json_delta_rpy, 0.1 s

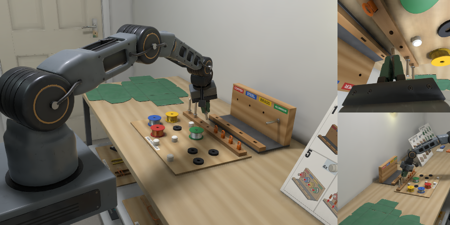R 711 222 886, 31 11 -94, -82 53 -21, 8. Base. Camera -59 -633 1314, 53 76 -37, 82 -57 2

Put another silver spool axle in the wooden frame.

{"arm": {"position": {"x": 2.0, "y": -3.1, "z": 0.2}, "rotation": {"roll": -3.3, "pitch": -2.0, "yaw": 2.2}, "grip": 0.00}}
